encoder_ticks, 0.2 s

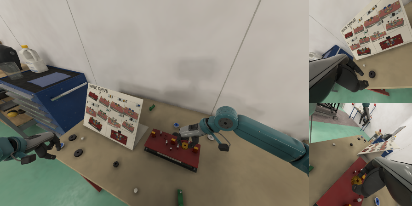R joints 41 56 -46 119 74 -64 -16, 403 -183 133, 0 0 -100, 43 90 0, 14, tips 16 26 124, 16 66 125, 7 45 63. L joints 44 89 -55 128 51 -53 53, 409 372 163, 0 0 -100, -100 0 0, 9, tips 15 -29 125, 16 -64 126, 6 -43 74. Torso joints 381. Base. Camera 131 -10 601, 79 -9 -61, -11 -99 0
2519,2686,1520,3406,2893,1322,1869,14,16,26,124,16,66,125,7,45,63,2547,3055,1425,3504,2627,1449,2646,9,15,-29,125,16,-64,126,6,-43,74,381,0,0,2048

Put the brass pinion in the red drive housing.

2558,2582,1479,3351,2851,1293,1855,0,18,45,119,18,47,119,7,45,63,2547,3056,1425,3505,2627,1450,2647,9,16,-29,125,15,-63,126,6,-44,74,381,0,0,2048
